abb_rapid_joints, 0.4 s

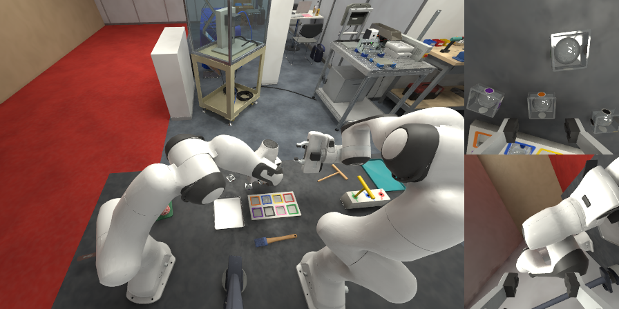R joints -49 7 32 141 73 97 -31, 480 -272 1110, 0 100 0, -44 0 -90, 56. L joints 61 44 -13 100 14 39 73, 492 -137 867, -1 1 -100, 53 -85 -1, 56. Camera -82 4 1730, 65 4 -76, 6 -100 0
T_ROB_R: MoveAbsJ [-48.8,6.5,31.6,141.3,73.5,96.7,-31.3], vmax, fine, tool0;
T_ROB_R: g_MoveTo 56.3;
T_ROB_L: MoveAbsJ [60.8,43.5,-12.6,100.0,14.0,38.5,72.6], vmax, fine, tool0;
T_ROB_L: g_MoveTo 56.0;

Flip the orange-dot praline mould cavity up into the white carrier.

T_ROB_L: MoveAbsJ [60.9,44.3,-12.7,99.8,14.3,37.6,73.4], vmax, fine, tool0;
